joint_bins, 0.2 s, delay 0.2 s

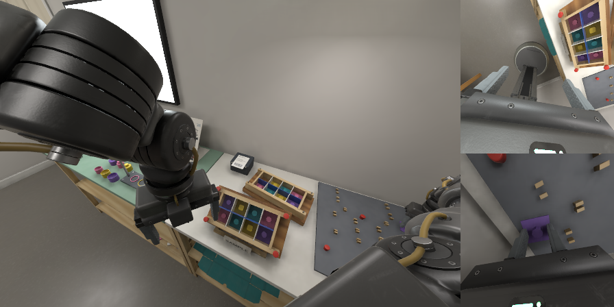R joints 46 84 -131 36 -8 50 -30, 121 -891 885, 0 0 -100, 89 46 0, 38. L joints 137 -1 -96 121 -57 36 -140, 316 -20 1240, 0 0 -100, 0 -100 0, 110. Torso joints 838. Base. Camera 130 -36 1548, 73 -32 -60, -40 -91 0

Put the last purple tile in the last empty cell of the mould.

130 129 127 129 126 127 127 1 128 128 128 128 128 128 128 255 128 128 128 128
